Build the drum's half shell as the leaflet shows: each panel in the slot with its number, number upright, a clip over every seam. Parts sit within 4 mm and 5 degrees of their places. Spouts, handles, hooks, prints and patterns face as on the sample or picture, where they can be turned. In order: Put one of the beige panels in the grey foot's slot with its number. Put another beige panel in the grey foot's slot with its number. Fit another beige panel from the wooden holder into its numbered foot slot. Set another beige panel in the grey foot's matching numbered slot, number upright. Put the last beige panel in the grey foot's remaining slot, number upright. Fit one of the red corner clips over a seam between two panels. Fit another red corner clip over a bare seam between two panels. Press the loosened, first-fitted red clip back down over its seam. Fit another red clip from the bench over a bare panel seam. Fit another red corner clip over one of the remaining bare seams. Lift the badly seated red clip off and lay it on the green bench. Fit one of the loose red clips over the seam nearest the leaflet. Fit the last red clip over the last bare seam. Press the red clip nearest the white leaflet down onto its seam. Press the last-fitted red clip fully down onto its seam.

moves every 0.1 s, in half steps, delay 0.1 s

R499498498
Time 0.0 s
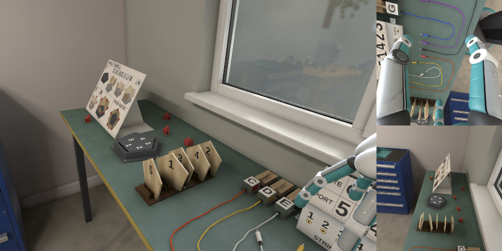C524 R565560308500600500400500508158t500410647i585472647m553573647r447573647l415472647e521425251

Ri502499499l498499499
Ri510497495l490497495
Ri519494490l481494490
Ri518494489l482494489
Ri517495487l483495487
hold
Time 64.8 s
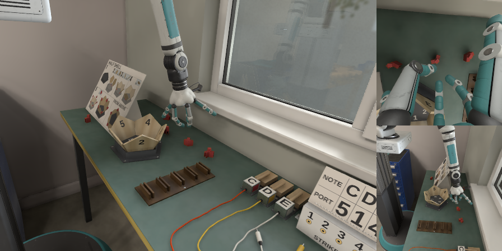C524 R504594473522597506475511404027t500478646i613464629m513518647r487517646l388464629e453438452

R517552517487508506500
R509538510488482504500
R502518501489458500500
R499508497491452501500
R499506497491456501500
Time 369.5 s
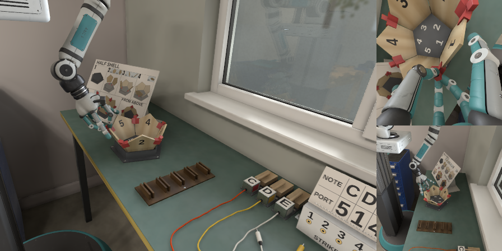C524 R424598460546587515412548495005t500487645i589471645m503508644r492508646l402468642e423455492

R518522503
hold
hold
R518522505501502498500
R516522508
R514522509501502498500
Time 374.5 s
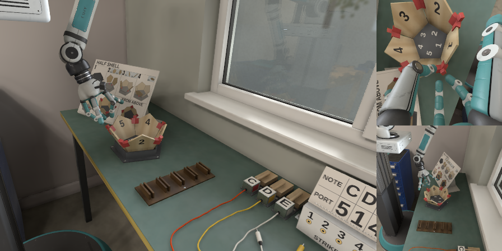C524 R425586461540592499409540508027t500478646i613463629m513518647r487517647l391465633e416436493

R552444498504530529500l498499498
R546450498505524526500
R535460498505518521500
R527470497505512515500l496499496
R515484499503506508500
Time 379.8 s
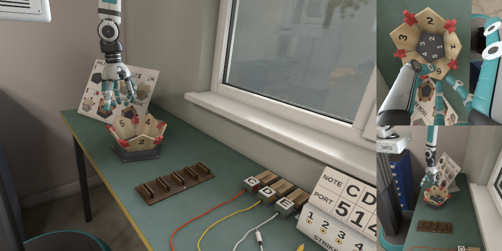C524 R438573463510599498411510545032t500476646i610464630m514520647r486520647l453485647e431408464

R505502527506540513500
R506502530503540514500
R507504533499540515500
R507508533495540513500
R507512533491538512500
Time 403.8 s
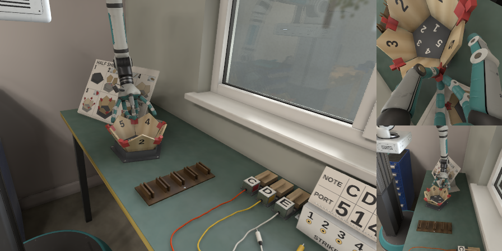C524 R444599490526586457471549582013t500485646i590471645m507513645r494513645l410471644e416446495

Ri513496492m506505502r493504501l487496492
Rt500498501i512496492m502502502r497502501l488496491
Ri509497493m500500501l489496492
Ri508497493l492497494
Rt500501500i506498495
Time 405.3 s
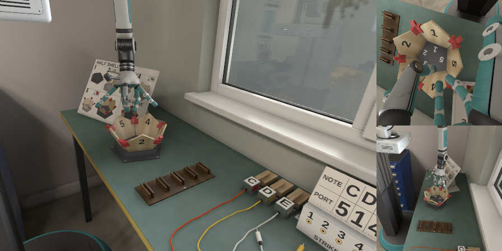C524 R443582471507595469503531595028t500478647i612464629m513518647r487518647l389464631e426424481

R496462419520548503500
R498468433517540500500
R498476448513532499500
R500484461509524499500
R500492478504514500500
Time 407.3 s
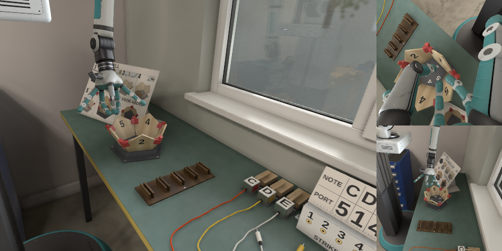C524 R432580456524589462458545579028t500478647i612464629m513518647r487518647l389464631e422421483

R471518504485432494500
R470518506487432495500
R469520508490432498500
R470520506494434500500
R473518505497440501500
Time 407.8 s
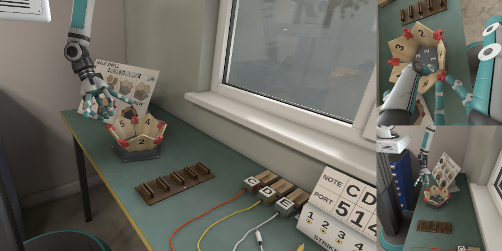C524 R425586459549584475422555531028t500478647i612464629m513518647r487518647l389464631e404433497

R475518503500450504500
R480520503502460505500
R492524503504472506500
R502526501505482504500
R503518499504490501500
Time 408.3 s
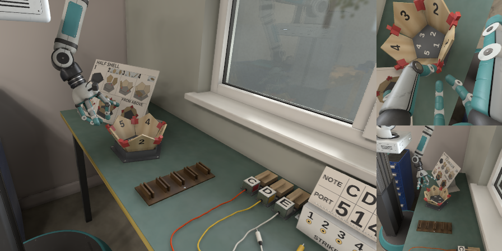C524 R420592461552586496414552499028t500478647i612464629m513518647r487518647l389464631e399444502

hold
hold
hold
R508508497
R514518497
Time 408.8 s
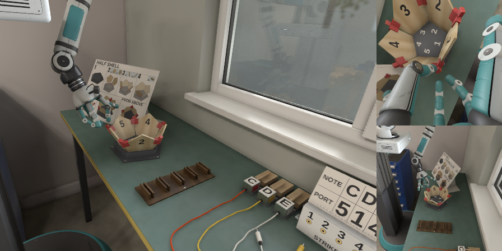C524 R420594461551586498414551497028t500478647i612464629m513518647r487518647l389464631e400447502

R514520497
R511518498
R507510498
hold
hold
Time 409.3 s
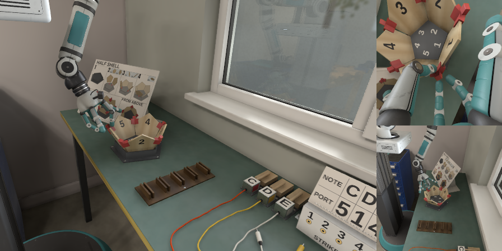C524 R423598461551586498414551497028t500478647i612464629m513518647r487518647l389464631e406451500

hold
Rt500504500m498497500r502497500l498499498
Rt500505500m497495500r503496500
Rt500505500m497495500r503495500
Rt500505500m497495500r503495500
Rt500505500m496495500r503495500
Rt500505500m496495500r504495500
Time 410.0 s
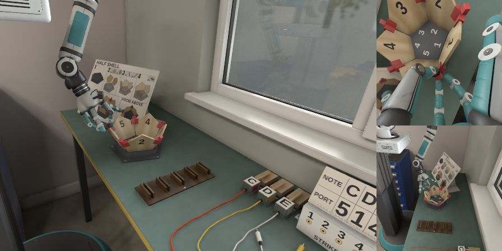C524 R423598462551586498414551497016t500484647i612464629m510513647r490514647l388463630e406451500

Rt500500499m496495499r504495499
Rt500499499m499499499
Rt500513493i498501502m493491493r506492494l501500501
Rt500525485i494502505m488484487r511485488l504501503
Rt500531478i494502505m484479481r515480482l507502506
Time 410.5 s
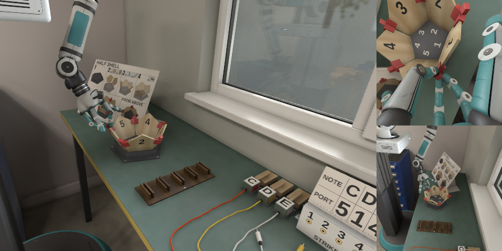C524 R423598462551586498414551497009t500486647i612464630m507509647r493509647l388463630e406451500

Rt500529479i494502505m485478481r514479482l506502505
Rt500527480i494502505l506502505
Ri494502505l506502505
Ri494502504m487478482r512479482l506502504
Ri494502504l505502504
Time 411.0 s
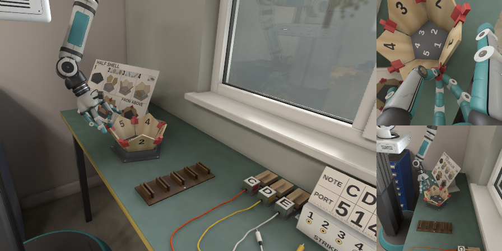C524 R424598462551586498414551497006t500488646i603467637m505509646r495509646l396466637e406451500

Ri494502504
R496500499i494502503m488477482l503501502
R496504500l500501500
R494506500503498499500
R493506497507494498500i496501502r510479484l501500500
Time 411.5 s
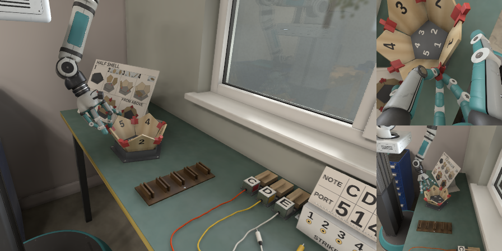C524 R423598462552586498414552498005t500488646i593470643m506508646r495509645l402468641e405452501

R494508493510492497500
R493508491511490498500t500529479m488479484l503500502
R492506493509490499500l504501502
Rm486481482r514482483l503501502
R493506495
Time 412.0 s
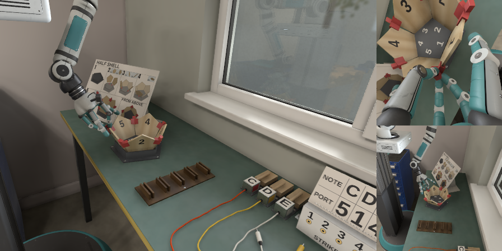C524 R423599461555583508417555496004t500486647i590471645m505507646r495507645l404469642e405457501

R493506495501500503500
hold
hold
R494506493501496503500
R492508493504494501500
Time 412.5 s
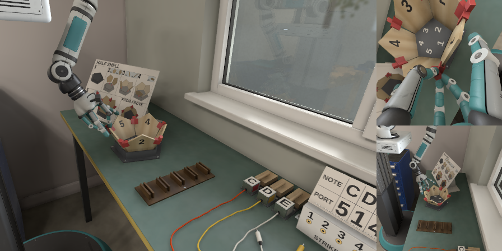C524 R423599461555583510417555497003t500486647i590471645m504507645r496507644l406469644e405458501

R492508493504494501500
R491508490504494501500
hold
hold
hold
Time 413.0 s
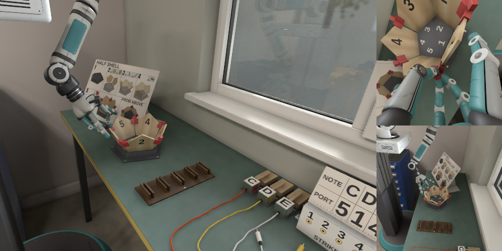C524 R422599461556582515418557495003t500486647i590471645m504507645r496506644l406469644e407461500

R494508498
R498508499496500505500
R500512500
R504518500496500505500
R506522500
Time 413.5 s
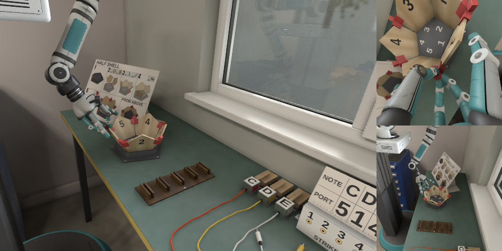C524 R423599461555582513418556495003t500486647i590471645m504507645r497506644l406469644e407460500

R509524499
hold
R508524501
hold
hold
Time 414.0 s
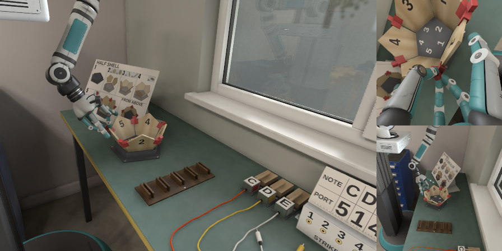C524 R423600460555582513417556494002t500486647i590471645m504507644r496505643l406469644e408460500

R504516501
R502510501
R502504501498502506500
R500498500495506507500
R503496499496506505500
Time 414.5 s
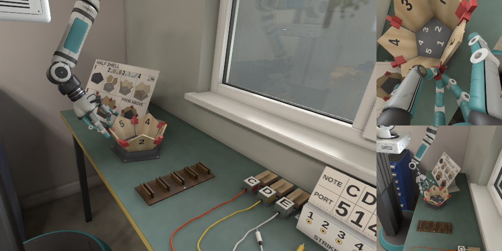C524 R423599460554583511417555495004t500486647i590471645m504507645r497507644l406469644e408459500

R503496497496506505500
hold
R501498496
hold
hold
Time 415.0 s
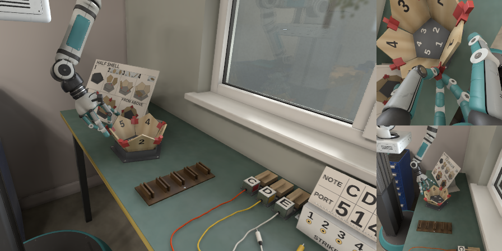C524 R423599461552585507415553496004t500487647i590471645m505507645r497507644l406469644e409456499

Rt500524484i498501501m488484487r508484489
Rt500521487m490486489r506486491
Ri499500500
R501502498m490485488
hold
Rt500523485m489484487r507485489
R501500496t500526483i501500500m488482485r508483487l499500499
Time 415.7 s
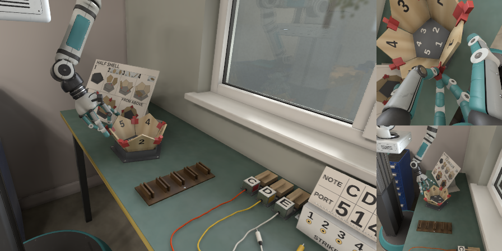C524 R423599461552585507415553496004t500486647i588471645m505508645r497508644l406469644e410456499

Rt500528480m486480483r510481485
Rt500515491m493489492r505490493
Rt500499500i499500500m499500500r500499500l500500501
Rm500501500r500501500
Rt500499500m501501500r499501500
hold
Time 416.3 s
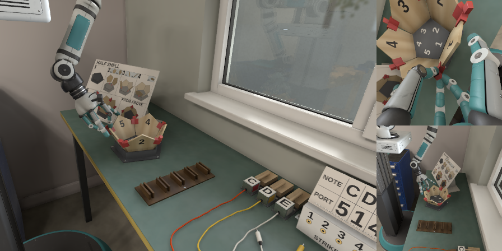C524 R423599460552585507415553496007t500485647i588471645m505509646r497509645l405469643e410456499

Rt500499499m500500499r499500499
Rt500495499i502499499m502503499r498503499l499500499
Rt500491500i512496494m505507500r494507501l495498496
Rt500492500i513496493r494507502l488496491
Rt500498500i515495490r495505502
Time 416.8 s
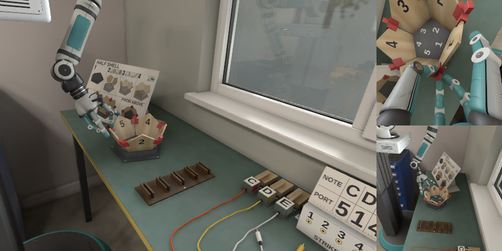C524 R424599460552585507415552496021t500478647i595469642m510514646r492514645l404469642e410456499

Ri513496491l488496491
Ri510497492m501501500r498501500l491497493
Ri507498494m501501500l494498495
Rr499501500l497499497
hold
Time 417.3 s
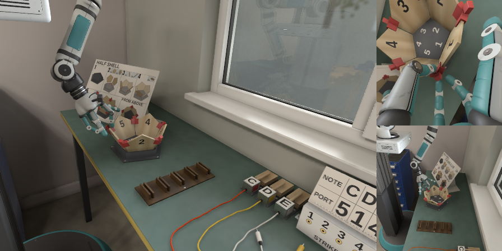C524 R423599460552585507415552496027t500478647i611464631m513517646r488517646l388464630e410456499

hold
R487470499498502499500l498499498
R482442502496504499500
R517430496489518500500
R561432485481534504500l499500499
R588440478485546511500
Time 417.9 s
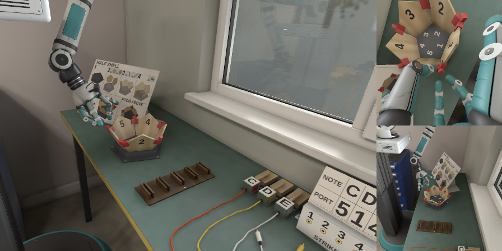C524 R423589460553585500415553499028t500478647i612463629m513518646r487518646l387463629e406443499

R591446475492552516500
R588454476501552520500
R583464478509550521500
R582472476516548521500
R578480476523542519500
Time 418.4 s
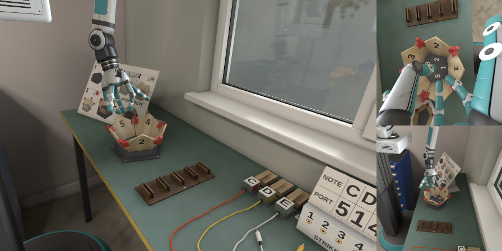C524 R446576454532592476416539537028t500478647i612463629m513518646r487518646l389464631e430416472

R571486478526534516500
R557492481522524510500
R539496487517516506500
R517498494509508504500
hold
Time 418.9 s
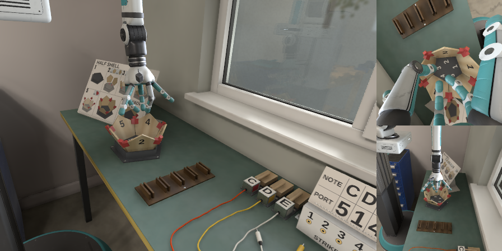C524 R463573449513599489427517566028t500478647i612463629m513518646r487518646l389464631e441410449

hold
hold
hold
hold
hold
R496498499
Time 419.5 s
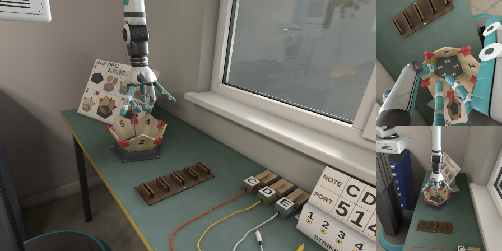C524 R464573449513599490428516567028t500478647i612463629m513518646r487518646l389464631e442410449

hold
hold
hold
hold
hold
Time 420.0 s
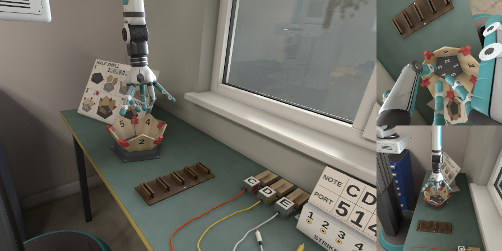C524 R464573449513599490428516567028t500478647i612463629m513518646r487518646l389464631e441410449

hold
hold
hold
hold
hold
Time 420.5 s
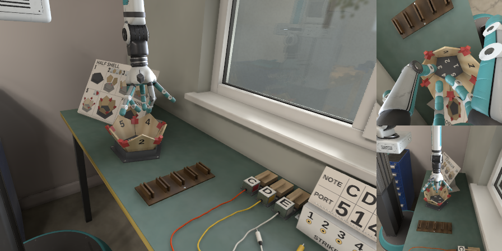C524 R464573449513599490428516567028t500478647i612463629m513518646r487518646l389464631e441410449

done
